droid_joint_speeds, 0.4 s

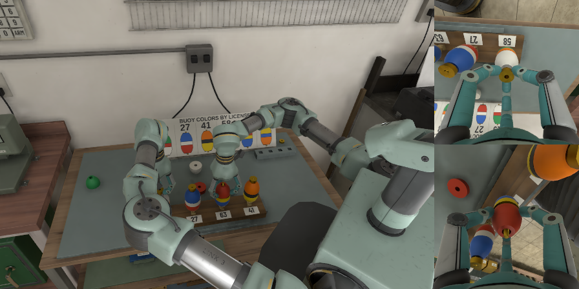R joints 92 25 -89 105 -125 112 78, 467 -80 154, 0 0 -100, -82 57 -1, 48, tips 0 -32 146, 28 16 146, -28 16 146. L joints 98 14 -92 63 -121 113 95, 610 86 196, 1 0 -100, 13 99 0, 22, tips 0 19 146, 16 -9 146, -17 -10 146. Torso joints 287. Base. Camera 104 456 890, 46 -62 -63, -79 -61 3

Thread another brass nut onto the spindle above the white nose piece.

[-0.02, 0.00, -0.01, -0.01, -0.01, -0.02, 0.00, 0.77, 0.000, 0.003, -0.001, -0.002, 0.000, 0.002, 0.003, 0.000, 0.000, 0.00, 0.00, 0.00, -0.01, 0.00, 0.00, -0.01, 0.95, 0.000, 0.000, 0.000, 0.000, 0.000, 0.000, 0.000, 0.000, 0.000, 0.000, 0.000, 0.000, 0.000]
